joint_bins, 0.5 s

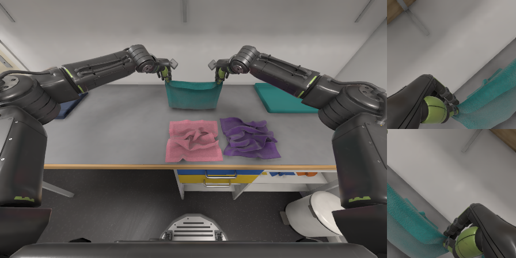R joints 93 30 -88 75 55 -50 46, 704 -122 1025, 31 7 -95, 93 18 32, 1, tips 15 35 124, 22 50 126, 5 51 127, -13 47 122, -27 49 110. L joints 99 30 -97 75 59 -46 50, 705 125 1028, 32 -7 -95, -93 18 -32, 0, tips 15 -43 125, 22 -55 127, 1 -52 127, -13 -47 121, -28 -49 109. Torso joints 379. Base. Head 0 49. Camera 103 0 1345, 66 0 -75, 0 -100 0

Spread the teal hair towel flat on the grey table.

152 131 131 136 117 120 146 0 128 128 128 128 128 128 128 128 128 128 128 128 128 128 128 150 130 135 135 114 117 144 0 128 128 128 128 128 128 128 128 128 128 128 128 128 128 128 126 128 128 128 128 128
